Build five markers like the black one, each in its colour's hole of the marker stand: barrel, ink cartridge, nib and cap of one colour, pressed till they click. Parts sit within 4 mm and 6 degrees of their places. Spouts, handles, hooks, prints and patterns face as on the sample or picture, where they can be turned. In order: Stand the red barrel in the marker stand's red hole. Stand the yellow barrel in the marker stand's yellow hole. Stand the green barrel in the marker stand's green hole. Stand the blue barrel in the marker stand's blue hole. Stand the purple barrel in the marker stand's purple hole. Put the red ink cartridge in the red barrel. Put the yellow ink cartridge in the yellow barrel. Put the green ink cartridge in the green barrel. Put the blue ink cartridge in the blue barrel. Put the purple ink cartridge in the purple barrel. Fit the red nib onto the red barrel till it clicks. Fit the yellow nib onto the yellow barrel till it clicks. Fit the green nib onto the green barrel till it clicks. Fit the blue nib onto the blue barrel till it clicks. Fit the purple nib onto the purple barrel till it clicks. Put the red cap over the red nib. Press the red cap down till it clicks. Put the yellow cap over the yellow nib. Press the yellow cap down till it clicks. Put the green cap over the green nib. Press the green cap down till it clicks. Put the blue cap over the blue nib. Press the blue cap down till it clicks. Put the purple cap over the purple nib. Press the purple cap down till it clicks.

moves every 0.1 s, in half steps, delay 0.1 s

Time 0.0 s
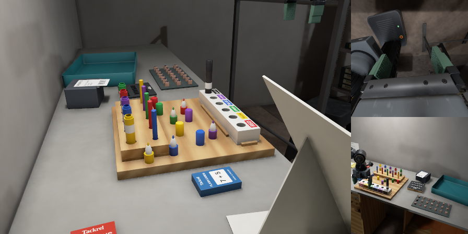C525 R596530486500600499460501592094e654458428

hold
B504500497
B515500490
B529499480
B543499470
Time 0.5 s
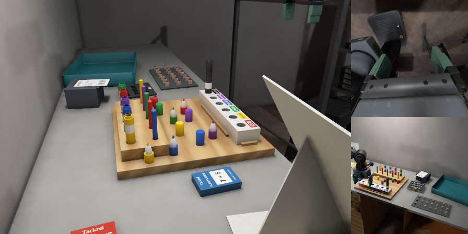C525 R594529486500600499461501592094e652458427

B553498463
B560498459
R498500501 B563497456
R501500502 B562498459
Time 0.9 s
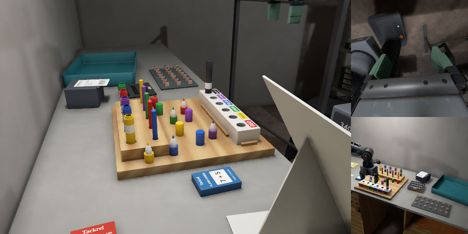C525 R580530486500600499472501596094e633458422

B556498463
B546499470
B534499476
B520499487
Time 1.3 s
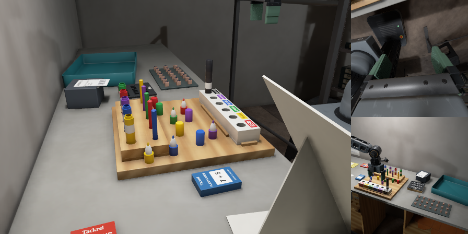C525 R566530488500600499482501598094e611458419

R502500499
hold
hold
hold
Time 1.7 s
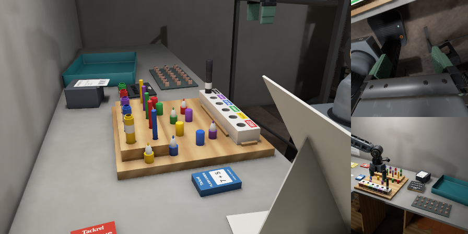C525 R564530489500600499483501599094e606458418

hold
hold
R482502491500500500460 B500500500
R460506480500498500460
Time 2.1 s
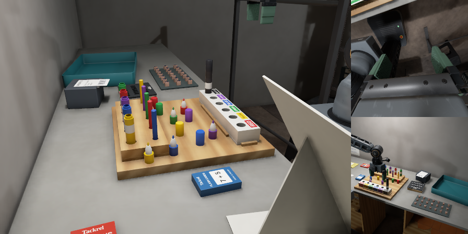C525 R564530489500600499483501599094e606458418

R431510464500498500460
R413512453500498500500
R400516447501496502500
R398522446
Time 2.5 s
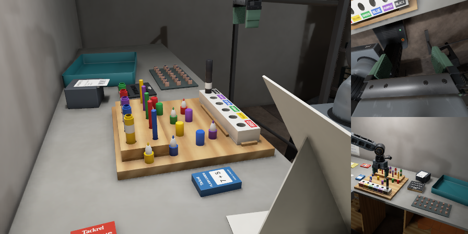C525 R549532481501600500482501598094e603458419

R398524446
R398526447500496500460
R406528451500496500460
R418526458499496503463
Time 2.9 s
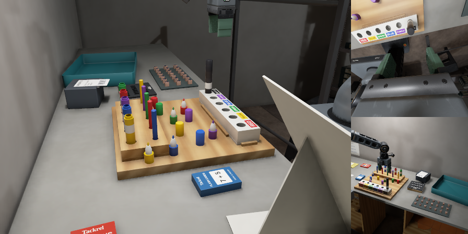C525 R526538469501600500479500598064e592461423

R441520469499498503500
R462514481
R482508491
hold
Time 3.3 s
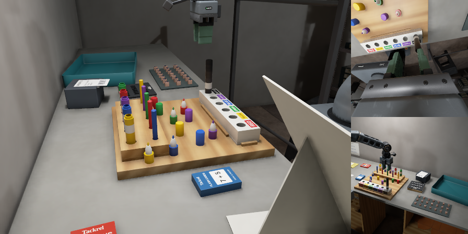C525 R517541465500600500478500598036e586463424

R500500500
hold
R497498499
R488494496
R475490487
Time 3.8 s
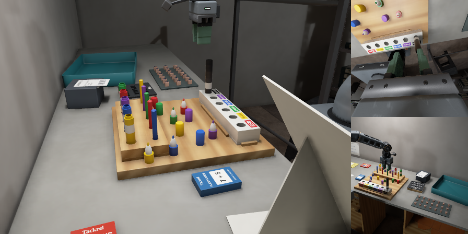C525 R516541464500600500478500598036e586463424

R449502479
R429520469
R414534463
R409538461500498500500
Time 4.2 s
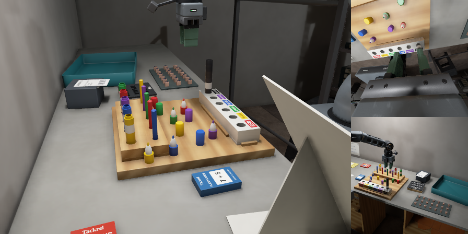C525 R505542460500600500478500598036e579465425

R406538459
R406540459
R408538459
R409538461
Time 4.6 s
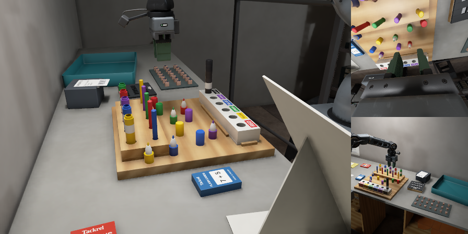C525 R483551450501600500477500597036e561478425

R407538461
R410540463
R421540465
R438538472
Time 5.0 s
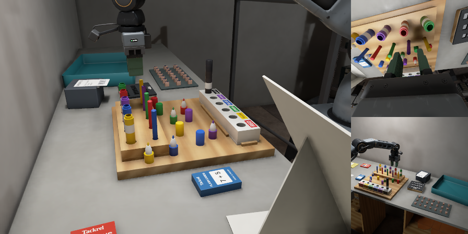C525 R465560443501600500477500597036e546494424

R461534485
R483528493498498501500
R496514499
R498504501
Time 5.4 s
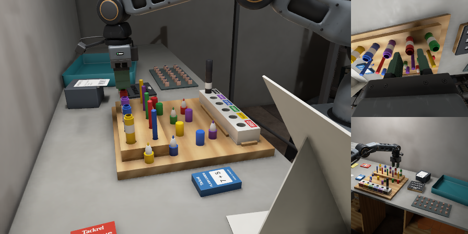C525 R460565441501600499477501597036e542502423

hold
hold
R500512500
R501524502
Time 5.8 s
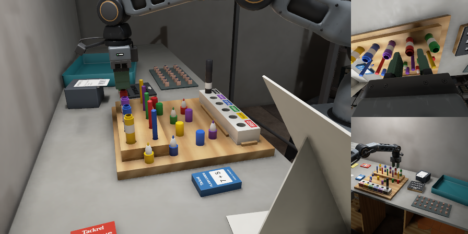C525 R460566441500600499477501597036e542502424

R501536502
R500538500
R500532500
R500522500
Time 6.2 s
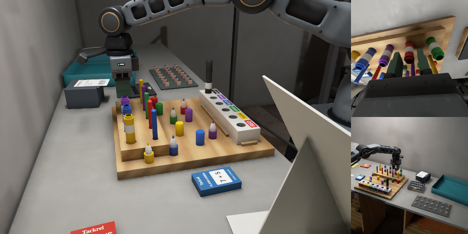C525 R460573441501600499477501597036e541504424

R500510500
hold
hold
hold
R500500500500500500464
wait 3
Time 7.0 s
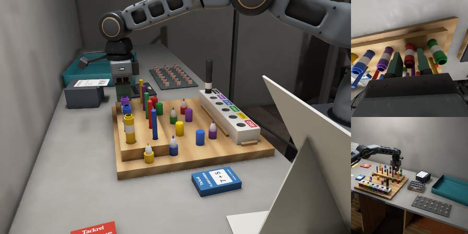C525 R460575441501600499477501597036e541505424

hold
hold
hold
hold
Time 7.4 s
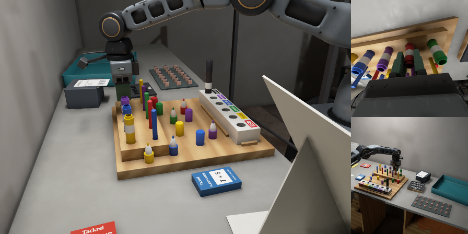C525 R460575441501600499477501597021e541505424

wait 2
R500482500
R500460500
R502428499
R508410497
R527404491
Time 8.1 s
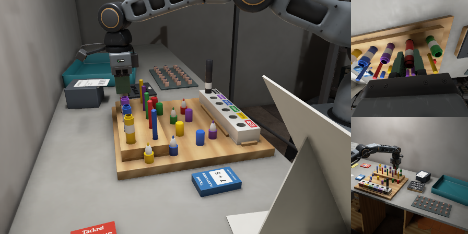C525 R460564441500600499477501597021e543500423

R549414482
R575436473
R592462467
R602486464
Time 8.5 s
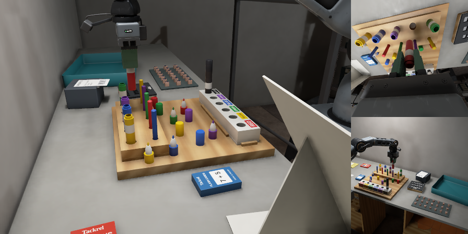C525 R469550437500600499477501597021e551486421

R605502461
R605512461
R604518463
R602520464
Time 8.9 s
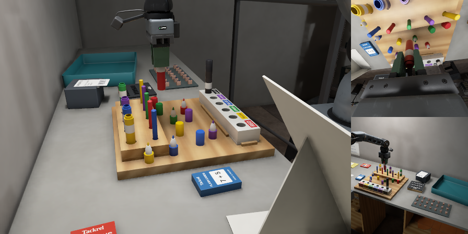C525 R490549429500600500477500597021e569470416

R602522464
R603522461
R604522463
R602520464
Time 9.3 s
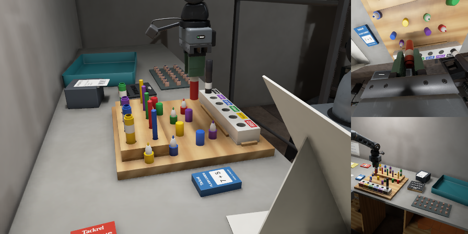C525 R512553422500600500477500597021e585461412

R600522465
R589524468
R573526473
R545526483
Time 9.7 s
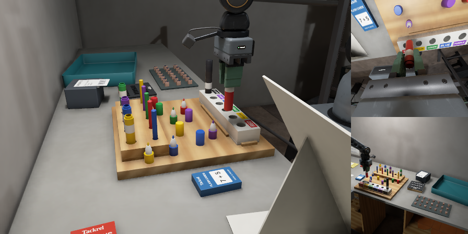C525 R532557414500600500477500597021e601458409

R520524491
R504516499
hold
R500500500
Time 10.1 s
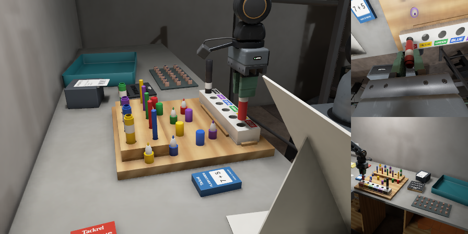C525 R538562412501600499477501597021e603457409

hold
R500502500
R498512501
R499522503
R501528502
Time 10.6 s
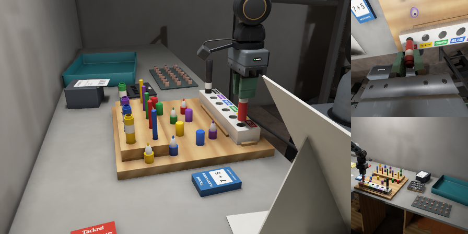C525 R538563412501600499477501597021e602458409

R500530500
R500534500
R500538500
R500532500
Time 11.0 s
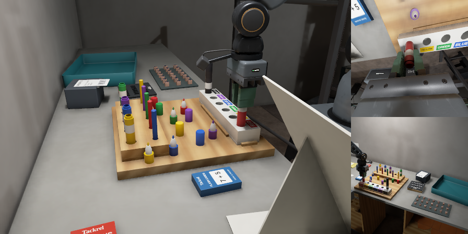C525 R538570412501600499477501597021e597458409

R500522500
R500510500
hold
hold
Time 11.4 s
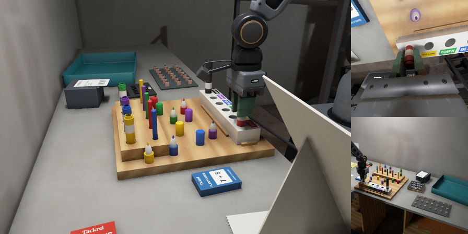C525 R538575412501600499477501597021e592459410

R500500500500500500515
hold
hold
hold
hold
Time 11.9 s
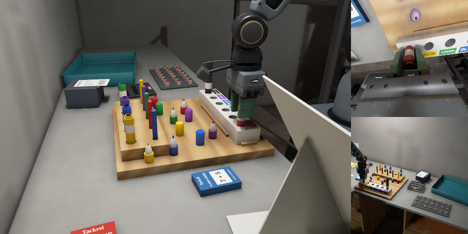C525 R538575412501600499477501597034e592459410

hold
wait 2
R500482500
R497464499
R484452497
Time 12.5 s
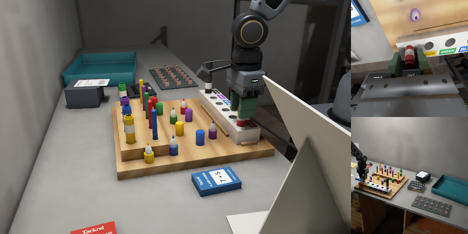C525 R538574412501600499477501597036e593459410

R466454492
R436468485
R411482479
R395492476
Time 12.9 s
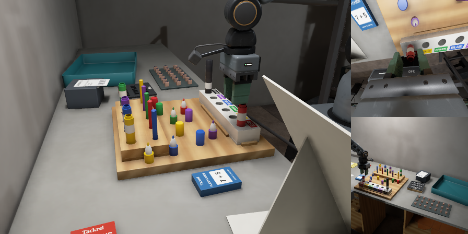C525 R531565410500600500477501597036e595459409

R393494475
R393494475
R393496475
R393496477
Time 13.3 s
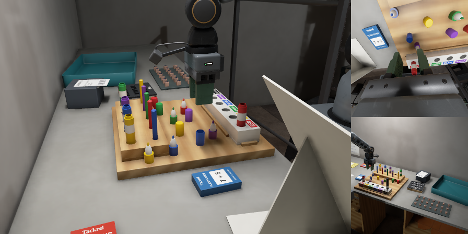C525 R506563405501600500477501597036e574466407

R395494476
R393494477
R397496475
R406500478
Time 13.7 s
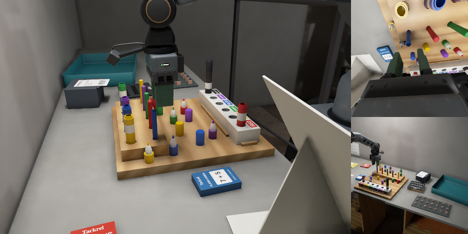C525 R487562401501600500477501597036e563474406

R422506482
R452516489
R477522495
R494514500
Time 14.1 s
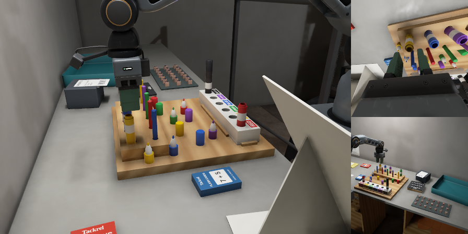C525 R471564397501600500477501597036e551486404

hold
hold
hold
R500512500
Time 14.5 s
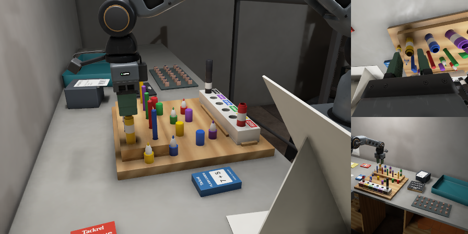C525 R470565397501600500477501597036e550487404

R500524500
R500534500
R500536500
R503532501
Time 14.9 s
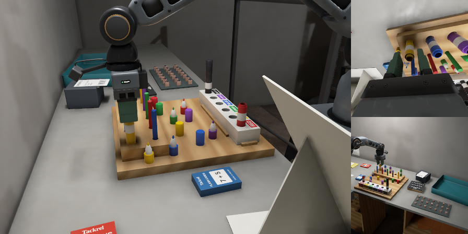C525 R470570397501600500477501597036e549488404

R500522500
R500510500
hold
hold
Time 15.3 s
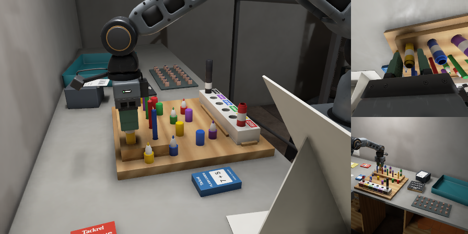C525 R471574397501600500477501597036e548490404

hold
R500500500500500500464
hold
hold
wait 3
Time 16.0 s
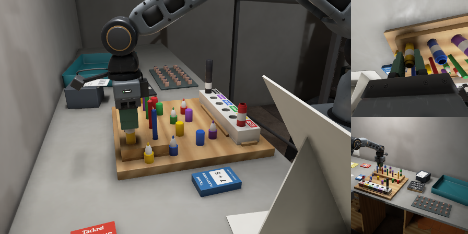C525 R471574397501600500477501597022e548490404

hold
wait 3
R500482500
R500460500
R501428502
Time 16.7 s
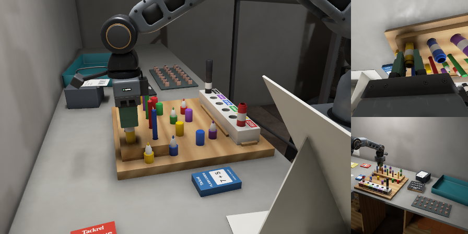C525 R470572397501600500477501597021e548489404

R505408503
R522400510
R542406518
R566426529
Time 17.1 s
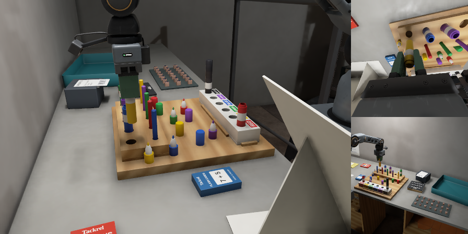C525 R473554398500600499477501597021e554483404

R586454537
R598482541
R603500544
R603514544
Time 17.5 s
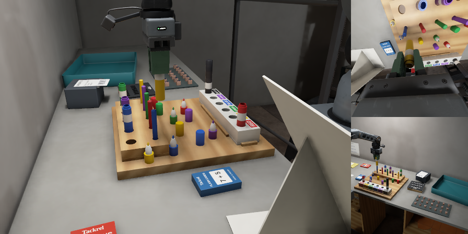C525 R491545406500600499477501597021e569469407

R603522544
R601530542
R599532543
R599534543
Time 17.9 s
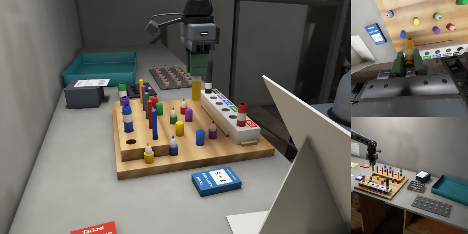C525 R515551415500600499477501597021e589460410

R596534542
R586536537
R569534530
R542532518
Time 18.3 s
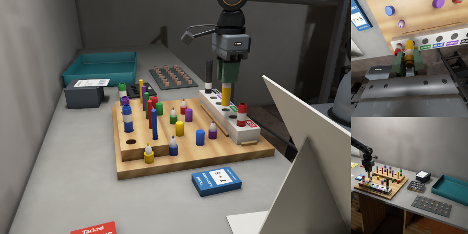C525 R531557422500600499477501597021e598458411

R520528508
R505518503
hold
hold
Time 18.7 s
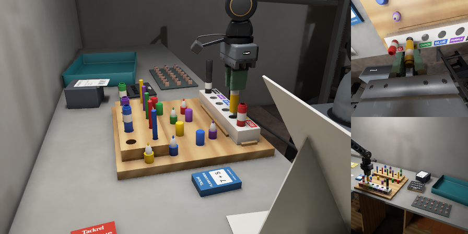C525 R535562424501600499477501597021e600458411

hold
R500512500
R500524500
R500530500
R500530500
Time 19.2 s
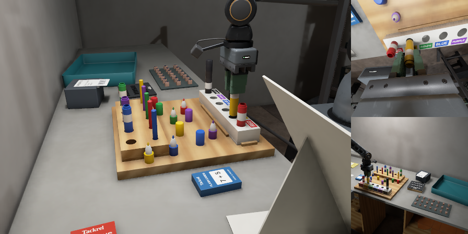C525 R535565424501600499477501597021e598458412

R500534500
R500538500
R500532500
R500522500
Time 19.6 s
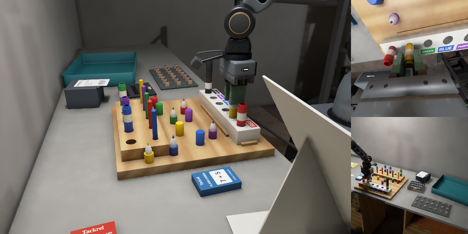C525 R535573424501600499477501597021e591460413

hold
hold
R500500500
hold
R500500500502500499515
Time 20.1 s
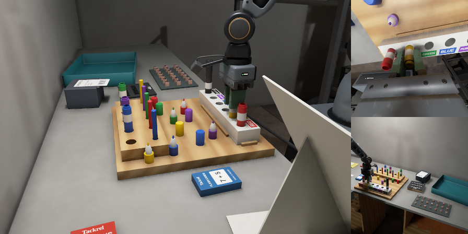C525 R535574424501600499477501597021e590460413

hold
R500500500500500500500
hold
hold
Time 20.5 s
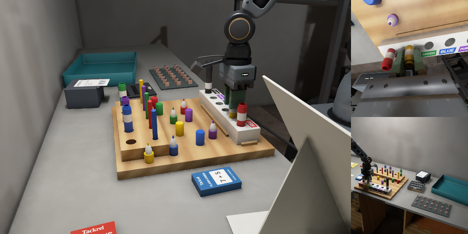C525 R535574424501600500477500597023e590460413

hold
hold
hold
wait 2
R500480500
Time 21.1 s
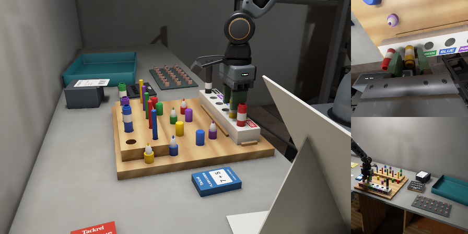C525 R535574424501600500477500597036e590460413

R498458501
R485436507
R466428513
R436442523499500503500
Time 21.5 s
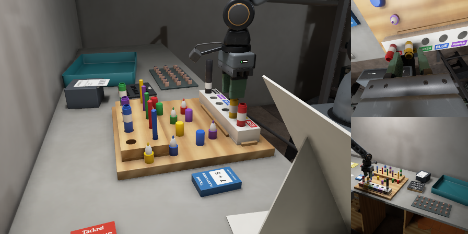C525 R533565425501600500477500597036e595459412

R412464533497500505500
R396486541497500505500
R392498542500500506500
R391504540500500506500
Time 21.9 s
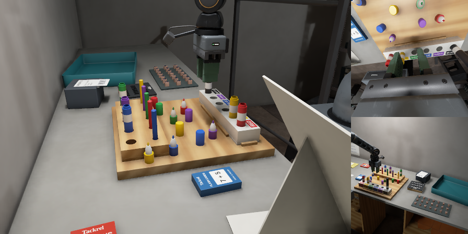C525 R515558432498600498477501597036e588461415

R391506540498500507500
R392506542498500507500
R392506542500500506500
R392506542501500508500
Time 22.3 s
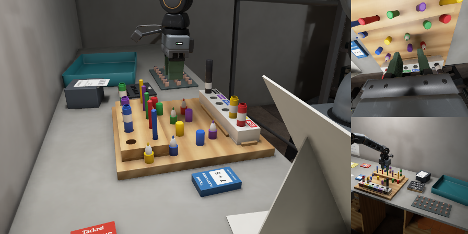C525 R493559441494600497477501597036e571469420

R391506540499500509500
R392506542498500507500
R391506540498500507500
R401510537500500506500
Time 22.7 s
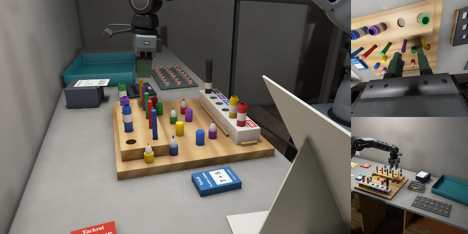C525 R471560450490599496477501597036e556483426

R420514531500500506500
R449522519
R475526508499500504500
R492516503
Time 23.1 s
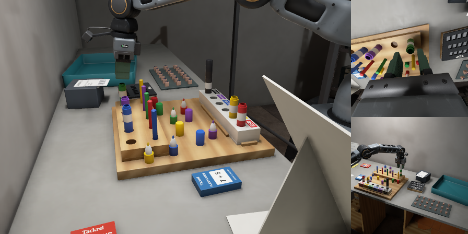C525 R456564455486599496476501597036e543503431

R498506501
hold
hold
R500512500
R500524500
